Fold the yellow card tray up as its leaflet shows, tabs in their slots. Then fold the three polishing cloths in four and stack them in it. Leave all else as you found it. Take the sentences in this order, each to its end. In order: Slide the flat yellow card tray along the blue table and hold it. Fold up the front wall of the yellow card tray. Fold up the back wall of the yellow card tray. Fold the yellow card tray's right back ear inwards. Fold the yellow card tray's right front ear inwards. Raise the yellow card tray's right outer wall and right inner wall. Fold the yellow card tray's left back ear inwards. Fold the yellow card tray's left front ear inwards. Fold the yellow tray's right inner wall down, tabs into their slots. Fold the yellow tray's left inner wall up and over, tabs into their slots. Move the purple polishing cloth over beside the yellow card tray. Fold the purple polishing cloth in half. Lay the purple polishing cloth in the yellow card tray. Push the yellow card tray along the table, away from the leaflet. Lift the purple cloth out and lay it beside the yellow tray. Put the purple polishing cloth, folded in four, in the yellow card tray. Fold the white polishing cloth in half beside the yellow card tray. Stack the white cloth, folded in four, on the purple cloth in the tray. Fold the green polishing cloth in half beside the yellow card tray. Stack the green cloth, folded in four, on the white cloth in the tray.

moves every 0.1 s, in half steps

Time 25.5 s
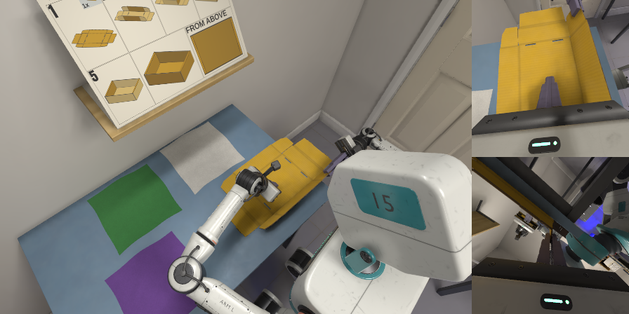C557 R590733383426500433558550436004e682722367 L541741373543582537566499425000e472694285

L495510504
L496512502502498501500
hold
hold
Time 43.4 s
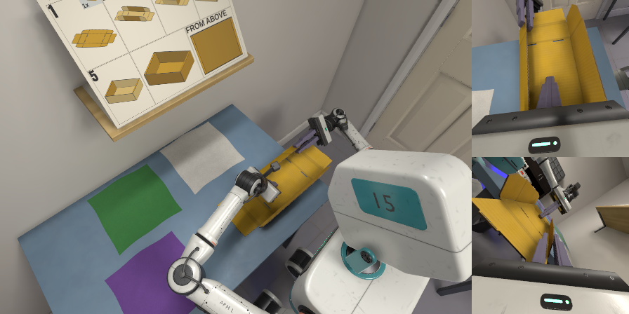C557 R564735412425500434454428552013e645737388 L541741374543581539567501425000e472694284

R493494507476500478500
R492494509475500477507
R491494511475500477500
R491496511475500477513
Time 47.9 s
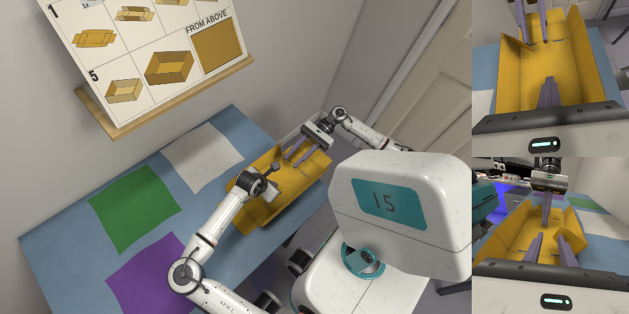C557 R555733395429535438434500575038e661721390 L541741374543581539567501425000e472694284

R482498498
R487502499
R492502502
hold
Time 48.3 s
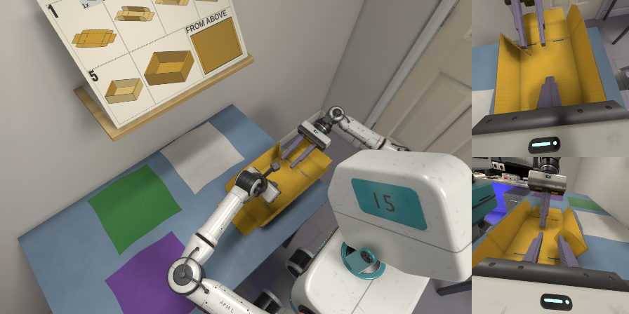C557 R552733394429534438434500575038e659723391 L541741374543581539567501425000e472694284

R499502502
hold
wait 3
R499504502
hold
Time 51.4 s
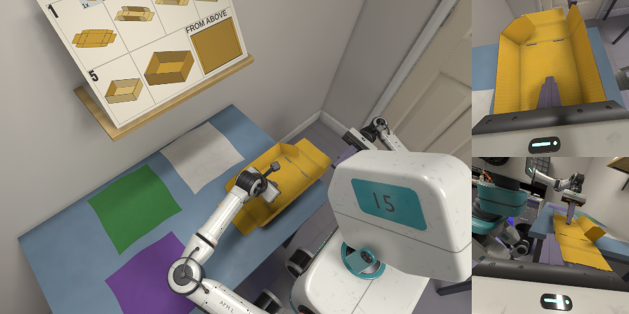C557 R599736391425515436434487574000e678729366 L541741374543581539567501425000e472694284

R488502464500496512500
R470502469501498510500
R466504490501500503500
R470506510500500496500e494490520
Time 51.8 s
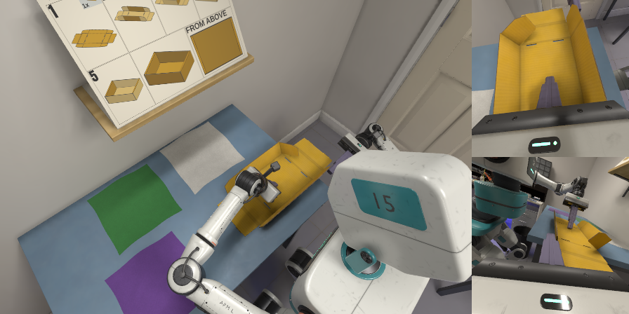C557 R593736387425512435434483573000e677733363 L541741374543581539567501425000e472694284

R474506519501500491500
R474506519501500491500
R474500519502502489500
R474496519501502487500
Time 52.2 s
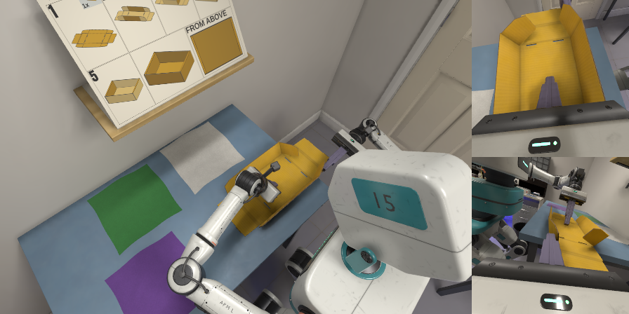C557 R588736391426518435433488573000e676730369 L541741374543581539567501425000e472694284

R474494514501502487500
R475492513501502487500
R473492509504502486500
R470494507504504486500
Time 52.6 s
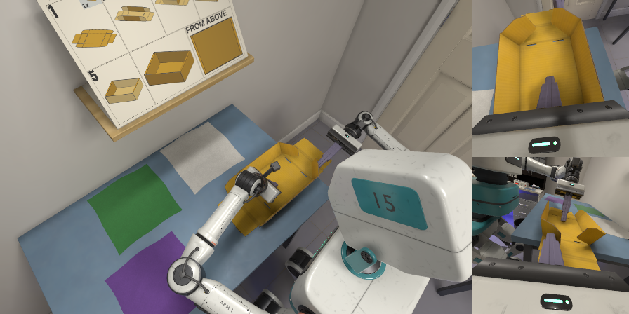C557 R582735393428528436432493573000e675725375 L541741374543581539567501425000e472694284

R470494502501504487500
R469494500500504488500
R469496497499502490500
R469498497500502493500
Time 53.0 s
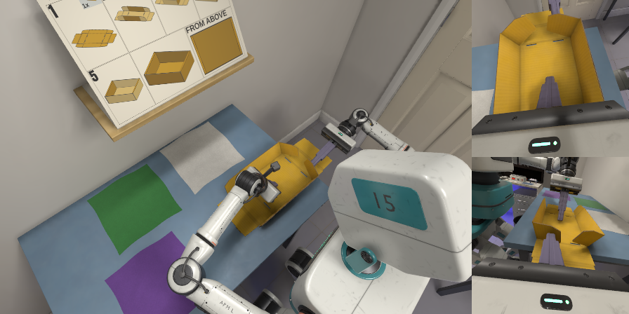C557 R575734392430534438433499575000e674720379 L541741374543581539567501425000e472694284

R469498492499502497500
R471500486498502499500e497492508
R471500482
R473502478
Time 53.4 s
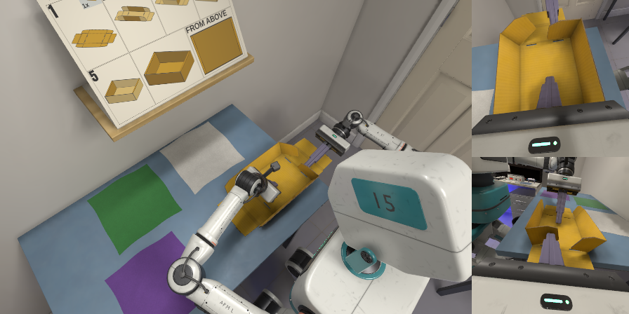C557 R569733389430535438434500575000e673718382 L541741374543581539567501425000e472694284

R476502478
R479502477
R485500476
R491496477
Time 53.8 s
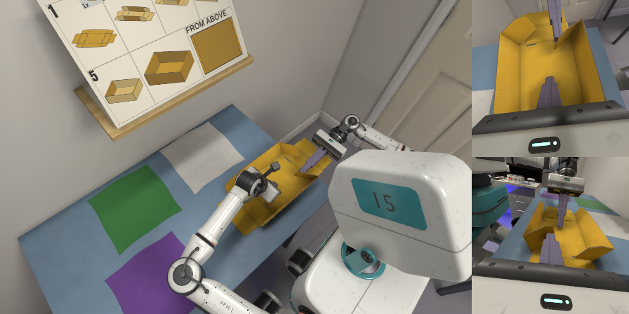C557 R565733383429535438434500575000e673719381 L541741374543581539567501425000e472694284

R495498482
R496502488
R497502493
hold
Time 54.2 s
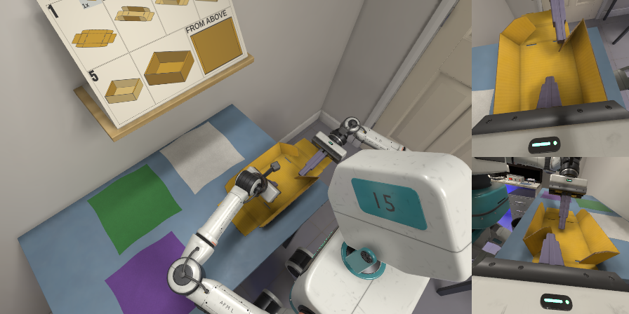C557 R564733381429534438434500575000e673720380 L541741374543581539567501425000e472694284

hold
hold
R507502512
R512502522
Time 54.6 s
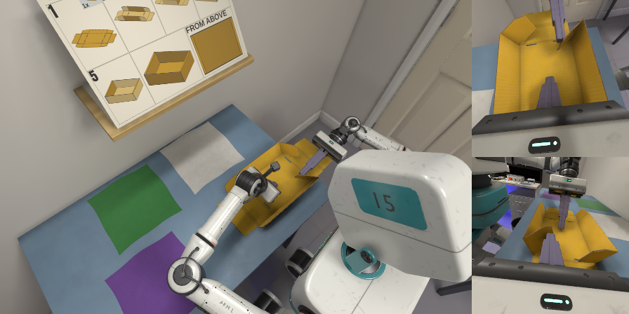C557 R566733382429534438434500575000e674720380 L541741374543581539567501425000e472694284

R518502528
R520502532
R523502534496502495500
R526500538492504490500
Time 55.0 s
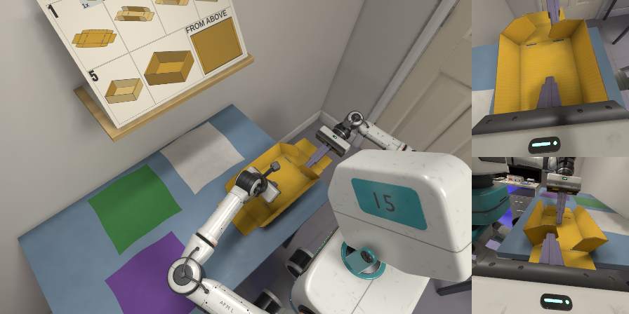C557 R570733389429535438435503576000e673719381 L541741374543581539567501425000e472694284

R529500540490506486500
R530500538488508485500
R528502534485508483500e506470509
R526502533483508482500e504466512
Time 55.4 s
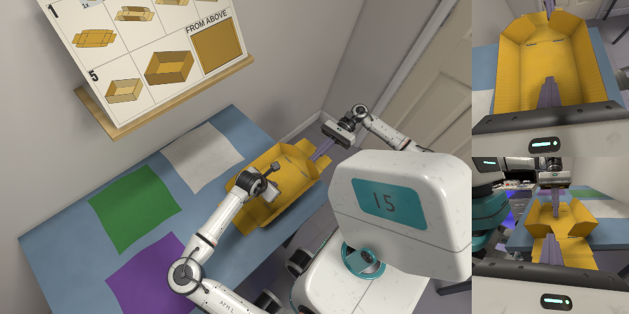C557 R577733397430537439441518579000e674714382 L541741374543581539567501425000e472694284

R522502533481510481500e500474512
R521502530480510480500
R521502530480510480500
R521502530480512483500
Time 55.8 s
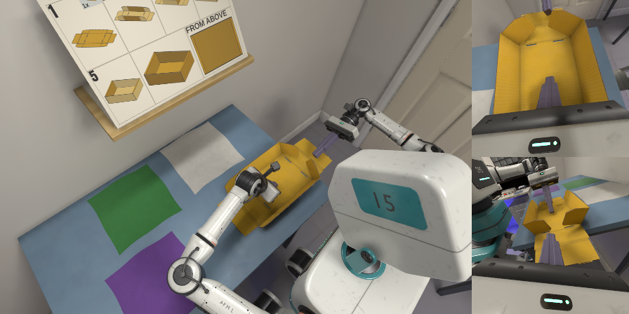C557 R582733404430537439451538579000e674708385 L541741374543581539567501425000e472694284

R519502529480512483500
R518504528479510482500
R518504528479510482500
R518506528479512482500
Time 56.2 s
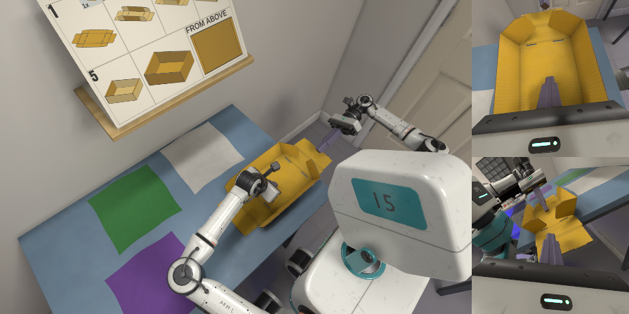C557 R586734410430537439465557574000e673703388 L541741374543581539567501425000e472694284

R517508525479510482500
R515506524480510483500
R517506525480510483500
R517510525477510483500
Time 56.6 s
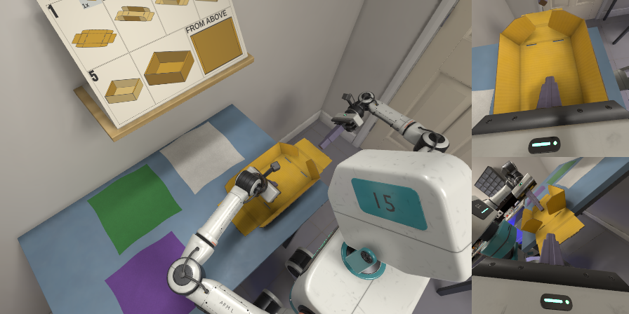C557 R590735415430536438479572566000e671698391 L541741374543581539567501425000e472694284

R513510525477510483500
R512512522477510483500
R512514519477510483500
R511518516477512483500
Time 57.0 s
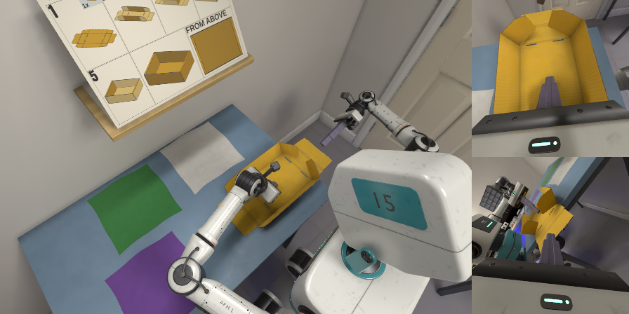C557 R593738420429534438493584553000e667705392 L541741374543581539567501425000e472694284

R508524514479512482500
R505530510479510482500
R500534507479508482500
R498532503481510481500
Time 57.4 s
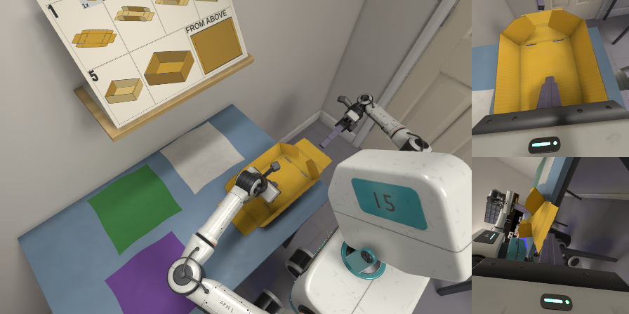C557 R594744422429533438509592539000e664709393 L541741374543581539567501425000e472694284

R494530498483510482500
R488524492484508485500
R479518484486506489500
R473514478491504492500
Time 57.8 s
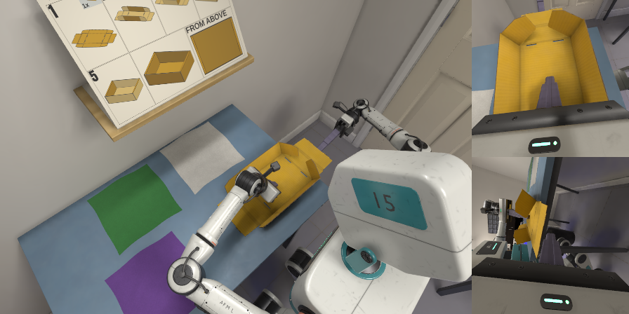C557 R591749419429534438521594527000e664711393 L541741374543581539567501425000e472694284

R472510477494504494500
R473506478494504494500
R477504481496502495500
R482502484497502498500
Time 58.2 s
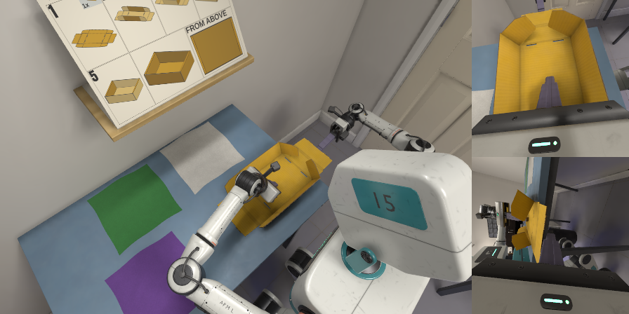C557 R585750414429534438525594523000e666709392 L541741374543581539567501425000e472694284

R489502491
hold
hold
R501496503
R501490503498500499500
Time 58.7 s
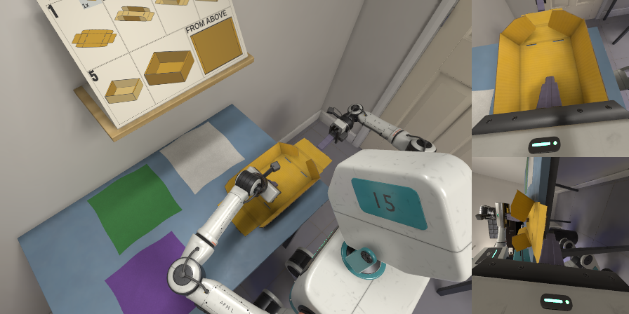C557 R584750414429534438525594523000e667708391 L541741374543581539567501425000e472694284

R501482503
R499476502
R499472502
R499472502
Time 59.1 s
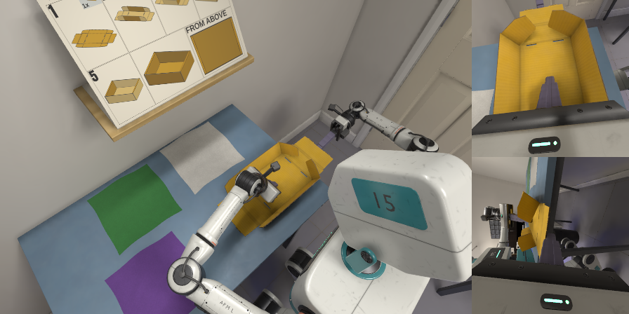C557 R584744414429534438526594522000e668705392 L541741374543581539567501425000e472694284

R500472500
R498472499500500500513
R495472497
R493472496500500500538
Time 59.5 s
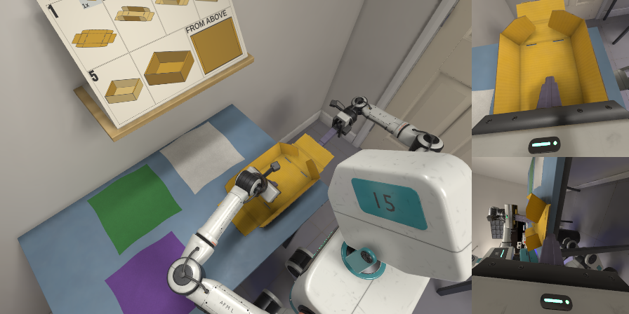C557 R584738413429534438526594522000e669700392 L541741374543581539567501425000e472694284

R490474494
R487474491499498502532
R484478488
R483482486500500500503
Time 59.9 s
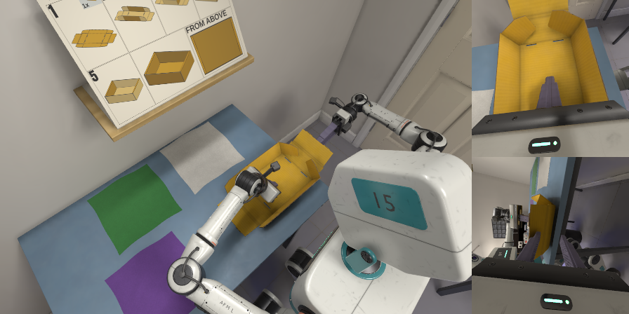C557 R581733411430534438526594523052e670697392 L541741374543581539567501425000e472694284

R482484484
R482484484
R482486484
R480486483
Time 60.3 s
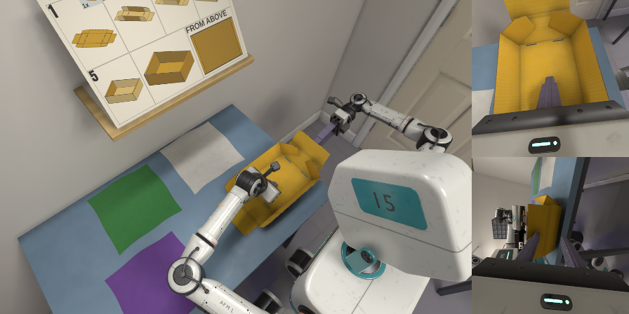C557 R577729408430535438526594523055e670691392 L541741374543581539567501425000e472694284

R479488482
R479490484
R489494491
R497498498
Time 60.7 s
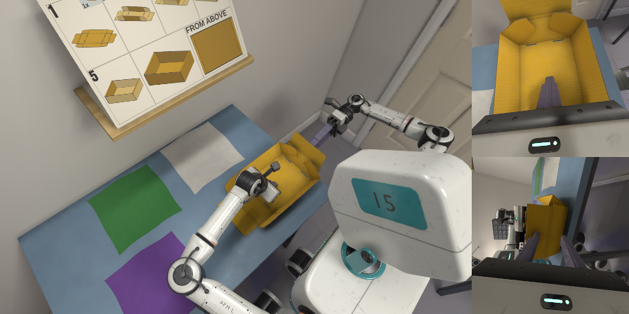C557 R574727404430535438526594523055e670689392 L541741374543581539567501425000e472694284

hold
hold
R497500498
R493498496
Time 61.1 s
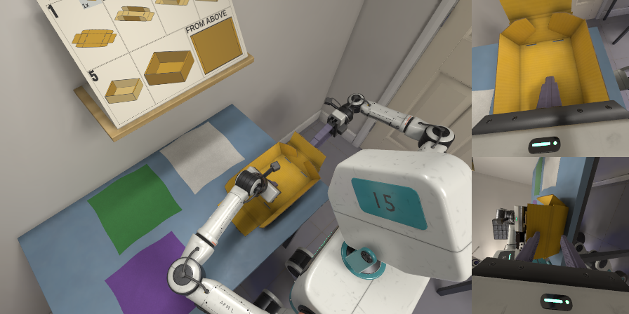C557 R573726404430534438526594523055e670689392 L541741374543581539567501425000e472694284

R492498495
R492498495499500502500
R490498494
R491498492
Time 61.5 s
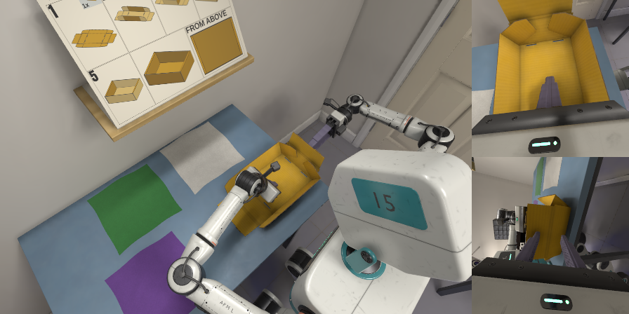C557 R572726403429534438525594522055e670690392 L541741374543581539567501425000e472694284

R491498492
R493498493
R492500495
R490500494
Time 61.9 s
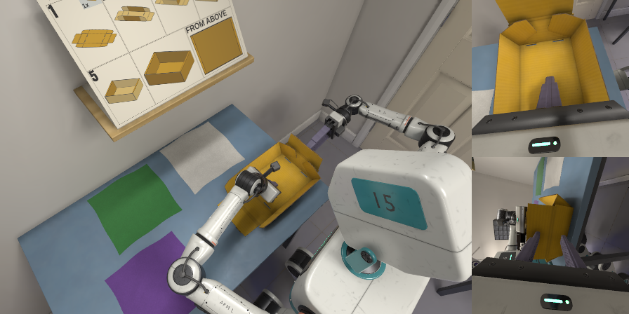C557 R570725401429534438525594522055e670689392 L541741374543581539567501425000e472694284

R490500494
R490500494
R490500494
R490500494
